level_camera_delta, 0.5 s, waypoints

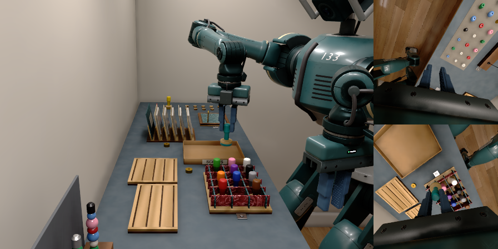R 122 309 906, 1 100 1, 95 -1 -31, 19. L 263 314 522, -1 100 0, -95 -1 -31, 20. Base. Camera 466, 1 32 95, 100 -2 0

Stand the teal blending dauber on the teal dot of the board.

R516512360499500500494 L500500500500500500500 B500500500
